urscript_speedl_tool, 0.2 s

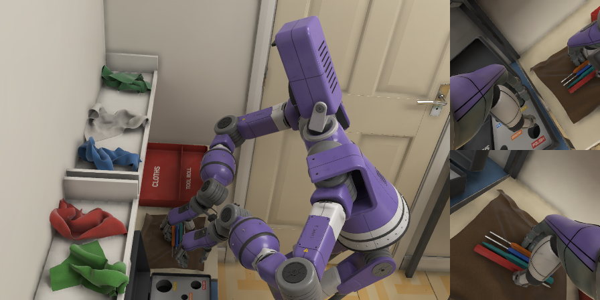R -34 1285 1240, 1 100 0, -100 1 -2, 49, tips 14 14 124, 21 77 125, 4 78 125, -13 78 121. L 20 1192 1068, 0 100 0, 100 0 -6, 30, tips 16 -24 125, 21 -69 125, 4 -69 125, -13 -70 122. Base. Camera 1305, 6 59 80, 100 -9 0

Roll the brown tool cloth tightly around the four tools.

speedl(in_tool([-0.002, -0.010, -0.015, -0.04, 0.01, 0.00]), a=5) # right
rq_move(125) # right
set_thumb([0.000, 0.000, 0.000]) # right
set_index([0.000, 0.000, 0.000]) # right
set_middle([0.000, 0.000, 0.000]) # right
set_ring([0.000, 0.009, 0.000]) # right
speedl(in_tool([0.000, 0.000, 0.000, 0.00, 0.00, 0.00]), a=5) # left
rq_move(176) # left
set_thumb([0.000, 0.000, 0.000]) # left
set_index([0.000, 0.000, 0.000]) # left
set_middle([0.000, 0.000, 0.000]) # left
set_ring([0.000, 0.000, 0.000]) # left
set_base([0.000, 0.000, 0.00])
